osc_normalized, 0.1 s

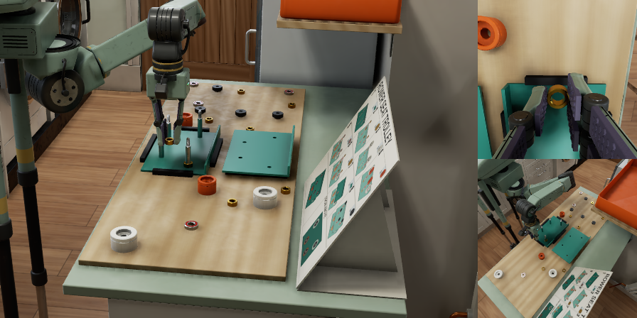R 508 -192 115, 1 -1 -100, -99 13 -1, 19. Base. Camera 617 -1783 796, 2 91 -42, 100 -2 2

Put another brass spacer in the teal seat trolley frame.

[-0.034, 0.145, 0.014, 0.000, 0.000, 0.000, 0.83, 0.000, 0.000, 0.000]
